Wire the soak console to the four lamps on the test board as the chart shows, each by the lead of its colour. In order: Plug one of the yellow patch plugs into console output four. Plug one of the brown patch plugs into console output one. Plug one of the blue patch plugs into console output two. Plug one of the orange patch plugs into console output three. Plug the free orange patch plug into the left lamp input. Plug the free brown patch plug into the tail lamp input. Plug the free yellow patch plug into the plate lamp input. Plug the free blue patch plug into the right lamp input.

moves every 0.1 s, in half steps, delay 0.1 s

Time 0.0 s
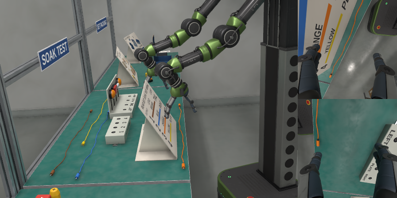C519 R499652742500600500403500475126t500425646i512574647m488574647e561566758 L527652636500600500597500525126t500575645i512426647m488426647e589566652

R504498502 L504498502
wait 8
R504498500499502502500t500501500i500499500m500499500
R501500498495510502500t500509500i500491500m500491500 L503498497500498504500
R496502498488522503500t500512500i500488500m500488500 L504500495501496509500
R490506498479536504500t500511500i500489500m500489500 L506504492501492513500
R488510497472550505500t500510499i500490499m500490499 L507506490501490518500
R486512496469558506500t500511500i500489500m500489500 L507506488501488522500
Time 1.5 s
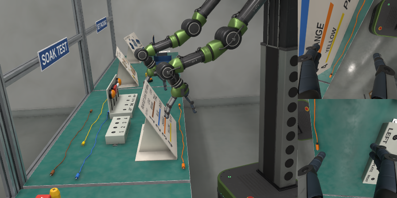C519 R498653741498600492401497488106t500437646i512561647m488561647e561567762 L527653634495600500596504528126t500575645i512426647m488426647e594570652

R485512494467562506500t500511500i500489500m500489500 L507504488501486522500
R483512493467562506500t500512500i500488500m500488500 L509500489501486524500
R482512492465562505500t500511497i500489496m500489496 L511498489501486524500
R483512493465562505500t500511493i500489492m500489492 L513494490503486525500
R484512491466562503500t500512486i500487485m500487485 L512490492503484525500
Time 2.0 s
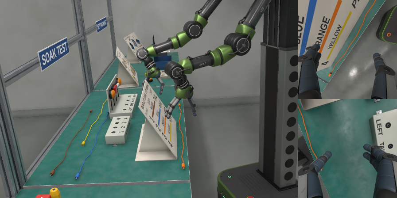C519 R494657739486595473406496533071t500455644i512543645m488543645e566572770 L528654632479598500591520537126t500575645i512426647m488426647e607579653

R484512491468562504500t500512486i500488487m500488487 L512484492503484525500
R484512491468562504500t500511491i500489492m500489492 L511480494504484526500
R482510490468562504500t500511496i500490497m500490497 L510474496504486526500
R484508491467562501500t500510499i500494499m500494499 L510470498506486526500
R484508491467562501500t500506499i500495499m500495499 L506464500507484525500
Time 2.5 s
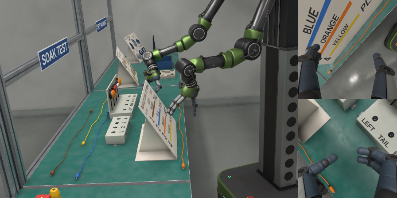C519 R490659737471588462427505568039t500471630i512527631m488527631e573577773 L530651631463593499582533547126t500575645i512426647m488426647e617584654

R486508492467562501500i500498500m500498500 L504458502507484525500
R483506493469564502500t500505498i500495499m500495499 L502450505510484524500
R485504494470564500500t500503500i500497500m500497500 L500444504510484522500
R485502494470564500500t500505498i500497499m500497499 L500438506512484523500
R486500492470564498500t500510495i500493497m500493497 L496434509513486521500
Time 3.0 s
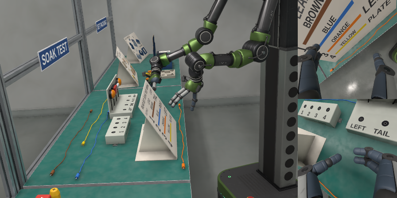C519 R485661735451578461469526591023t500480629i512520630m488520630e586584775 L530640631446584499568544559126t500575645i512426647m488426647e628589657

R485500494470564498500t500499501i500499501m500499501 L495432511513486521500
R485498494471564497500i500501501m500501501 L495432511514488519500
R486496496472564495500 L493430510515488517500
R486492496473564493500 L493430512515490517500
R487490499473564491500 L493430512515490517500
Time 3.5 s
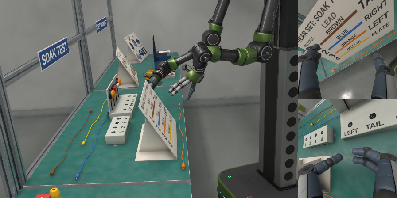C519 R481660734438573471513546588022t500480629i512519630m488519630e595588772 L528626633435576501555546570126t500575645i512426647m488426647e632590658

R487488499476564490500 L495430513515490515500
R487486501478566486500 L495430513515490515500
R486484503478566484500 L495430513515490515500
R487482505482566481500 L493430512513492514500
R487480505483564480500 L493430512513492514500
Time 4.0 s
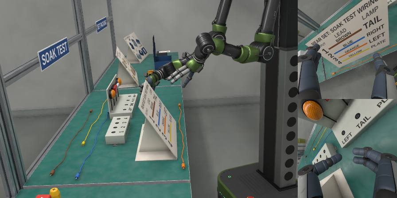C519 R477658734435575487551556566023t500479630i512520630m488520630e599589770 L526612636428569503545544577126t500575645i512426647m488426647e633590658

R487476505483562480500 L495430513514494513500
R486474507483562480500 L495430511514494513500
R487472510483560480500 L495430511514494513500
R485470509483558478500 L497430512515494511500
R487472510482556475500 L497428512513494510500
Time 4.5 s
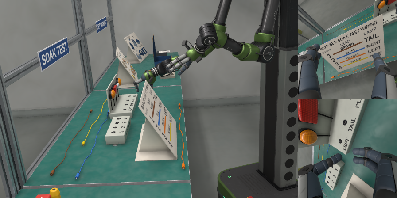C519 R474654736445584504581552528023t500479630i512520630m488520630e596588765 L524598638421561506537540584126t500575645i512426647m488426647e632590657

R485472509480556474500 L497428512513494510500
R485472511477554471500 L497430512513496510500
R484470513476552470500 L497430512513496510500
R481466514475550468500 L497428512513496510500
R479464515473548467500 L499428513513496510500
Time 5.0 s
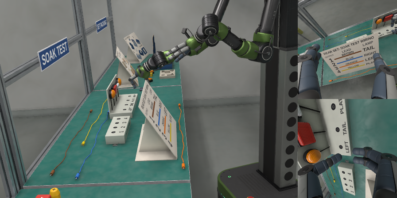C519 R471649738465593509592536486023t500479630i512520630m488520630e586583760 L523583640417555508531534589126t500575645i512426647m488426647e630589656

R475462518471546466500 L500428511513496510500
R477462519471544466500 L500430511513496510500
R478462521471540466500 L500432511513496510500
R479464519472536469500 L500440511512498507500
R484468517478528475500 L502450510510498507500
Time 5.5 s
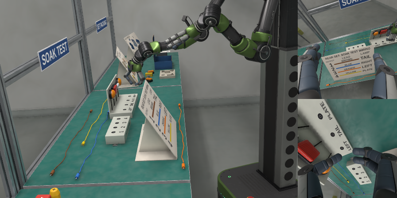C519 R467642741490599496587506451023t500479630i512520630m488520630e570573759 L522568642413548510526527593126t500575645i512426647m488426647e627588654

R488474512482522481500 L501462507
L502476505505500504500
R500490504
hold
L504498500500500500500
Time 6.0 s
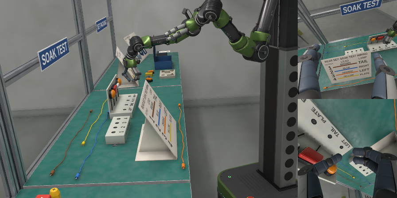C519 R464638743502599484578489439023t500479630i512520630m488520630e561566760 L522561644412545512525523594126t500575645i512426647m488426647e625587653

hold
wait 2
R502498501
R504496502 L504498502
hold
hold
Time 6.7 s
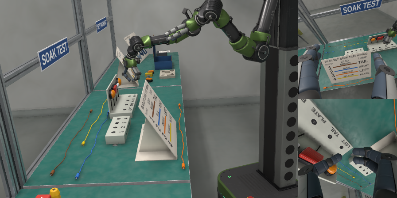C519 R464637743502599485578489439023t500479630i512520630m488520630e561566760 L522561644412545512525523594126t500575645i512426647m488426647e625587653

R504498502
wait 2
R512500481500498500500
R522500457500492500500
R538502425501486503500
R549502405500480504500
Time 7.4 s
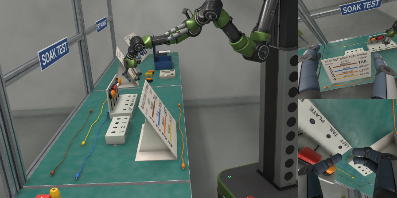C519 R466638739502599485580489441023t500479630i512520630m488520630e563568758 L522561644412545512525523594126t500575645i512426647m488426647e625587653

R554502397500480504500
R555500401500480504500 L504498502
R545500419500484504500
R536500441501486503500
R521500465 L501498503
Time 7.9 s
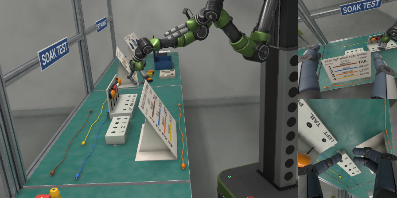C519 R476638721501599486587492451023t500479630i512520630m488520630e570572753 L523561644412545512525523594126t500575645i512426647m488426647e625587653

hold
hold
R504498502
hold
hold
B501500500
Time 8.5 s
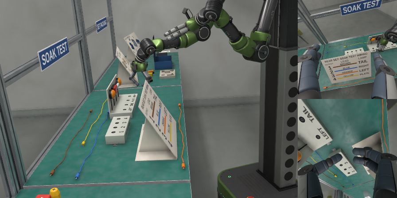C519 R478638716501599486589493454023t500479630i512520630m488520630e572573751 L522560644412545512525523594126t500575645i512426647m488426647e625587653

B505499501
B512497503
B518495505
B524494506
B529493507
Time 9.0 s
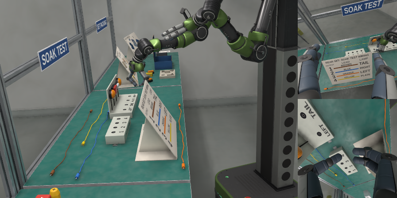C519 R472638714501599486589493455023t500479630i512520630m488520630e564572750 L517560642411545511523523595126t500575645i512426647m488426647e618587652

B535492509
B539491510
B543490511
B546489512
B550488513
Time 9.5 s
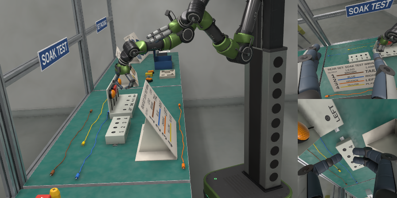C519 R450638706502599486591493459023t500479630i512520630m488520630e542573746 L498560636411545508520523595126t500575645i512426647m488426647e600587650

B552487513
B554487514
B555487514
B556487514
B555487514
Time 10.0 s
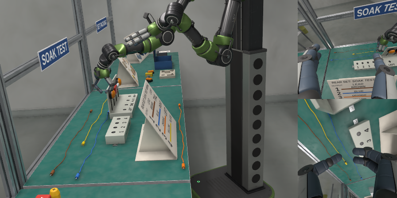C519 R421638694503599486593492463023t500479630i512520630m488520630e511573739 L473561627411545503515523596126t500575645i512426647m488426647e574587646

B554487514
B552487514
B550488513
B547489512
B544490511
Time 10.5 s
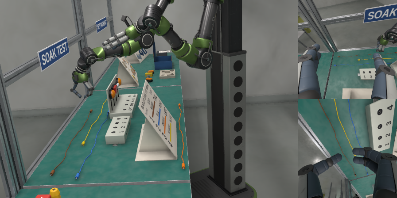C519 R395638682503599486594492468023t500479630i512520630m488520630e483573731 L450561617411545499510523597126t500575645i512426647m488426647e550587641

B540490510
B535491509
B529493508
B524495506
B518496505
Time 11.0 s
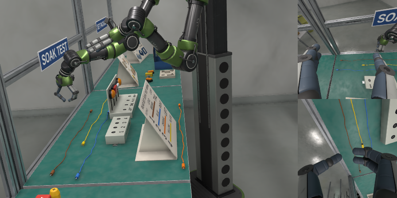C519 R378639673504599486595492471023t500479630i512520630m488520630e465573725 L435561610411545496507523597126t500575645i512426647m488426647e535587637

B512497503
B506498502
hold
hold
hold
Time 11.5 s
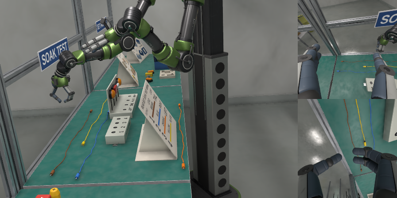C519 R375638671504599486596492472023t500479630i512520630m488520630e461573723 L433560608411545495506523597126t500575645i512426647m488426647e532587636

hold
hold
hold
R501506503e496504498 L501506503e498506499
R503516503e496516498 L503518503e498518499
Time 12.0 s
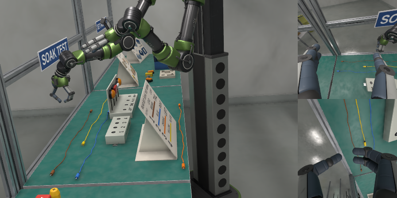C519 R375639671504599486596492472023t500479630i512520630m488520630e461573723 L432561608411545495506523597126t500575645i512426647m488426647e532587636

R504532502e496532498 L505532504e498534499
R504546502e496542498 L504546502e498546499
R502560501e495546496 L502560501e503554503
R502562501e494548498 L500564500e503554503
R501558503e494548498 L501560503e501554503
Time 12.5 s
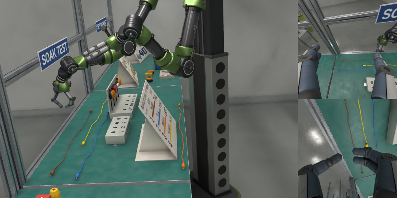C519 R376649671504599486596492472023t500479630i512520630m488520630e461582723 L433571608411545495506523597126t500575645i512426647m488426647e532597637

R501554503e496550498 L501552503e498552499
R501552503e496550498 L503550503e496552498
R502552501e496550498 L504550502e496552498
R502550501e496550498 L504552502e496552498
R502550501e496550498 L502552501e496552498
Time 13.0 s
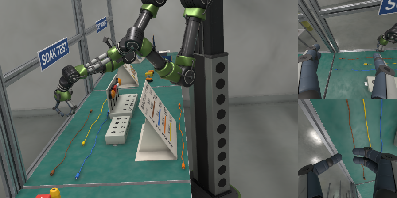C519 R376659671504599486596493472023t500479630i512520630m488520630e461591723 L433582608411545495506523597126t500575645i512426647m488426647e533606637

R502550501e496550498 L501550503e496552498
R501550503e496550498 L501550503e496552498
R501550503e496550498 L501548503e496552498
R501550503e496550498 L501550503e496552498
R504550502e496550498 L502548501e497552497
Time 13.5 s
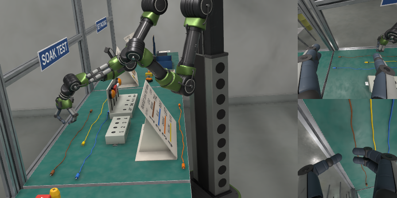C519 R375672671504599486596493472023t500479630i512520630m488520630e461604723 L433594608411545495506523597126t500575645i512426647m488426647e532619637

R502542501e498550499 L502542501e493550495
R502530501e498544499 L502530501e492542492
hold
hold
L503500503
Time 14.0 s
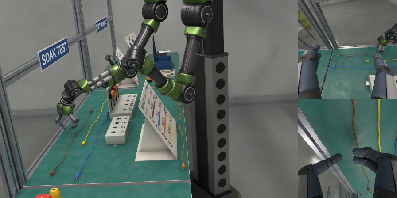C519 R375678671504599486596493472023t500479630i512520630m488520630e461612723 L432600608411545495506523597126t500575645i512426647m488426647e531627636

R503500503
hold
hold
R503498497
R515492480499496502500
R532484455498490504500
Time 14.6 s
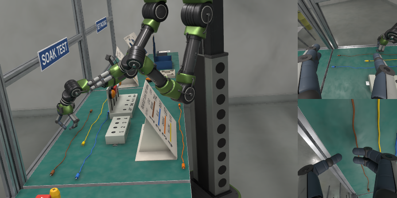C519 R376678670504599486596492472023t500479630i512520630m488520630e461612723 L433600608411545495506523597126t500575645i512426647m488426647e532627636

R559482421498484506500
R581484395497478507500
R592490385497476507500
R591496393496476509500
R578500413495480507500
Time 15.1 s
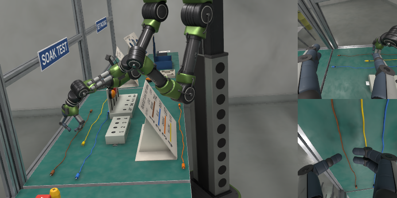C519 R389675652501599485599497485023t500479630i512520630m488520630e469614717 L433600608411545495506523597126t500575645i512426647m488426647e532627636

R559502436496484505500
R535500463
R518500484497496501500
hold
hold
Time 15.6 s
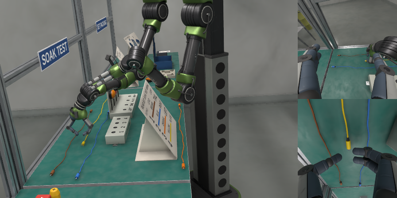C519 R399675641500599483600499493023t500479630i512520630m488520630e473615715 L433600608411545495506523597126t500575645i512426647m488426647e532627636

hold
hold
hold
R498498504
hold
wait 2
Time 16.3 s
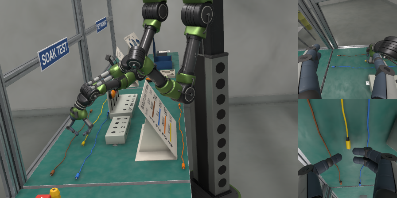C519 R399675641500599483600499493023t500479630i512520630m488520630e473615715 L433600608411545495506523597126t500575645i512426647m488426647e532627636

R505514504
R507528505
R508540508
R508542508499500502500
R507544505
R505542504
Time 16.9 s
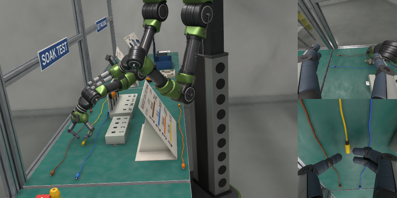C519 R400682642499599483600500493023t500479630i512520630m488520630e474616716 L433600608411545495506523597126t500575645i512426647m488426647e532627636

R503528503
R501514503
hold
hold
hold
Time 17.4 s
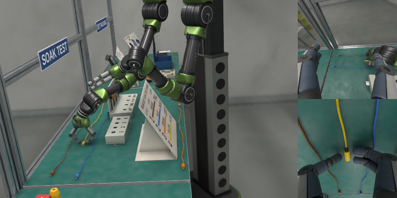C519 R400687642499598483600500493023t500479630i512520630m488520630e474615715 L433600608411545495506523597126t500575645i512426647m488426647e532627636

hold
R501502503
R501506503
R502508501
R502508501
R502508501
R501498503
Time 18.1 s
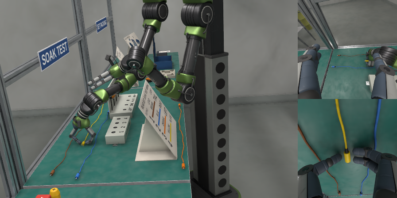C519 R400688642499598483600500493023t500480629i512520630m488520630e473615715 L433600608411545495506523597126t500575645i512426647m488426647e532627636

hold
Ri500500501
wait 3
Rt500501500i500499500
Rt500505500i500495500m500495500
hold
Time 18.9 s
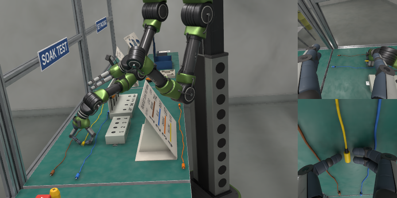C519 R400688642499598483600500493022t500480630i512519631m488519630e473615715 L433600608411545495506523597126t500575645i512426647m488426647e532627636

Rt500505500i500495500
Rt500505500i500495500m500495500
Rt500505500i500495500m500495500
Rt500505500i500495500m500495500
Rt500504497i500497498m500497498
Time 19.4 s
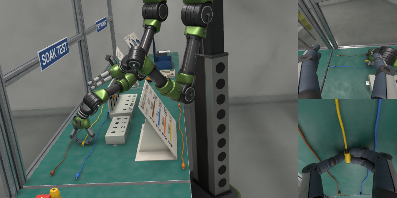C519 R400688642499598483600500493010t500486630i512513631m488513631e473615715 L433600608411545495506523597126t500575645i512426647m488426647e532627636

Rt500512491i500491494m500492495
Rt500519484i500485490m500486491
Rt500519484i500484490m500485490
R501492503t500517487i500483490m500484490
R501484503t500514492i500484491m500486491
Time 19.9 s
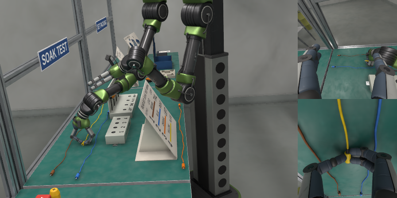C519 R400688642499598483600500493005t500490626i512513630m488512630e473615715 L433600608411545495506523597126t500575645i512426647m488426647e532627636

R500474504t500510496i500486492m500488493
R500464506t500509496i500487492m500489493
R499456508500502500500
R499452508t500510495
R500460506
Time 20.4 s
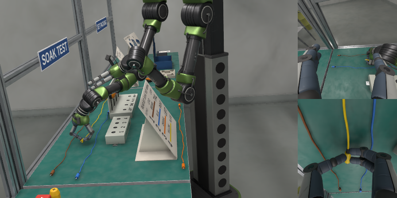C519 R400683643499598483600500493005t500490627i512512631m488512630e474616716 L433600608411545495506523597126t500575645i512426647m488426647e532627636

hold
R501488503
hold
hold
hold
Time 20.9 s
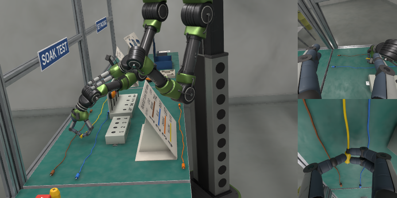C519 R400678643499598483600500493005t500490627i512512631m488512630e474617717 L433600608411545495506523597126t500575645i512426647m488426647e532627636

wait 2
R502496510506492507500 L508498492497496501500
R505492519513484516500t500509496i500487491m500488492 L514496482497490503500
R508486532521474528500 L523496466493482506500
R511480541527468539500 L531494457492476508500
R514478549532462544500 L536494450491474507500
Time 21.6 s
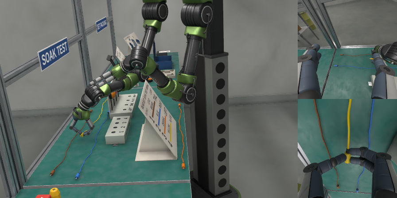C519 R400677647490599490599510503005t500490627i512512631m488512630e477619719 L435600604411543489500525597126t500575645i512426647m488426647e533627637

R515478552533460546500t500511495i500486491 L538494446491472507500
R516478555534460547500t500512494i500485490m500487491 L537494444488472508500
R517478553535460545500t500513493i500484489m500485490 L536496446488472508500
R519478552537460546500t500515491i500482487m500484488 L537494444488472508500
R522478551538460544500 L538494446491472507500
